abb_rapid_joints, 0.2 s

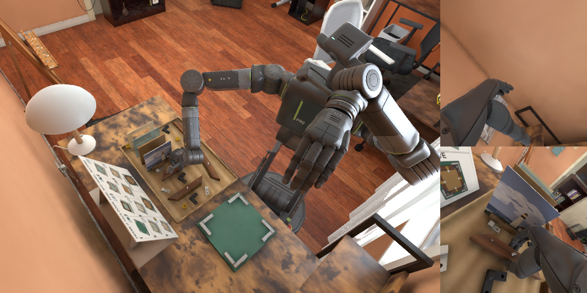R joints 83 56 -119 94 62 -87 154, 393 -441 29, 0 0 -100, -26 -97 0, 24, tips 15 27 124, 23 65 125, 7 66 125, -9 40 58, -21 40 53. L joints 124 13 -67 72 49 -88 51, 569 38 709, 59 0 -81, -81 0 -59, 96, tips 15 12 123, 21 -106 124, 4 -106 125, -13 -107 122, -28 -104 102. Torso joints 321. Base. Camera 893 35 1145, -53 -27 -81, -56 82 8
T_ROB_R: MoveAbsJ [82.7,56.2,-118.8,94.4,62.0,-87.2,154.0], vmax, fine, tool0;
T_ROB_R: g_MoveTo 23.7;
T_ROB_R: Set_thumb [15.3,26.8,124.0];
T_ROB_R: Set_index [23.5,65.2,125.2];
T_ROB_R: Set_middle [6.5,65.7,125.1];
T_ROB_R: Set_ring [-9.4,40.1,57.9];
T_ROB_R: Set_little [-21.1,40.0,52.5];
T_ROB_L: MoveAbsJ [123.7,13.1,-66.5,71.7,49.1,-87.7,51.0], vmax, fine, tool0;
T_ROB_L: g_MoveTo 96.0;
T_ROB_L: Set_thumb [15.0,12.0,123.1];
T_ROB_L: Set_index [21.1,-105.7,124.2];
T_ROB_L: Set_middle [4.0,-106.2,125.3];
T_ROB_L: Set_ring [-12.6,-106.9,121.5];
T_ROB_L: Set_little [-28.2,-104.4,102.2];
Set_torso [321.2];
Set_base [0.0,0.0,0.0];

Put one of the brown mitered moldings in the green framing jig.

T_ROB_R: MoveAbsJ [86.2,58.7,-117.4,98.4,62.8,-91.2,152.7], vmax, fine, tool0;
T_ROB_R: g_MoveTo 9.1;
T_ROB_R: Set_thumb [16.2,37.0,121.6];
T_ROB_R: Set_index [23.2,59.1,124.1];
T_ROB_R: Set_middle [6.3,61.5,123.8];
T_ROB_R: Set_ring [-10.4,41.0,56.9];
T_ROB_R: Set_little [-21.1,41.0,51.2];
T_ROB_L: MoveAbsJ [123.7,13.2,-66.5,71.8,49.1,-87.8,51.0], vmax, fine, tool0;
Set_base [-0.2,-0.1,0.0];
